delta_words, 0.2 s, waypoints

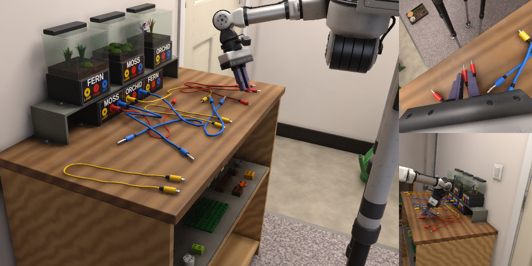R 171 474 1328, 35 86 -36, -72 1 -69, 11. Camera 525, 2 44 90, 100 -5 0

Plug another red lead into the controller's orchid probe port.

R left 33 up 11 near 16 cw 16 close 11
